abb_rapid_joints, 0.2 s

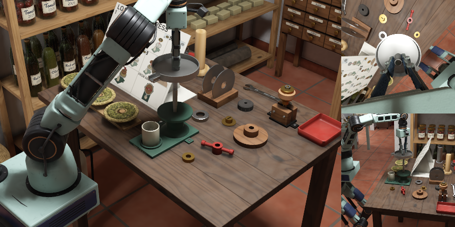R joints 48 38 80 81 -37 90 -106, 528 4 289, 1 0 -100, -71 -70 -1, 25. Torso joints 304. Base. Camera -546 -971 1059, 61 56 -56, 68 -73 0
MoveAbsJ [48.1,38.0,79.6,81.3,-37.3,89.7,-106.1], vmax, fine, tool0;
g_MoveTo 25.1;
Set_torso [303.8];
Set_base [0.0,0.0,0.0];

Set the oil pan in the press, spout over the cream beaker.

MoveAbsJ [48.2,38.3,79.4,82.6,-37.6,88.5,-106.1], vmax, fine, tool0;
g_MoveTo 13.1;
Set_base [0.2,-0.2,0.0];
